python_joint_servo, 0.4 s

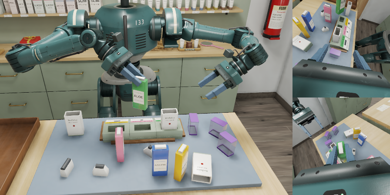R joints 83 33 -69 114 -105 56 20, 466 45 269, 38 73 -58, 89 -46 0, 24. L joints 55 78 -49 100 -47 78 -71, 418 289 196, 4 -79 -61, -100 -5 0, 80. Torso joints 386. Base. Camera 1181 24 640, -85 5 -52, 6 100 0
right.servo_j([1.448, 0.578, -1.200, 1.988, -1.841, 0.976, 0.347])
right.gripper.move(0.024)
left.servo_j([0.956, 1.363, -0.852, 1.737, -0.820, 1.367, -1.234])
left.gripper.move(0.080)
torso.move(0.386)
base.move(0.000, 0.000, 0.000)

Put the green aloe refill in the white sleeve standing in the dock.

right.servo_j([1.436, 0.373, -1.191, 1.749, -1.585, 0.963, -0.064])
right.gripper.move(0.020)
left.servo_j([0.954, 1.363, -0.851, 1.737, -0.819, 1.366, -1.235])
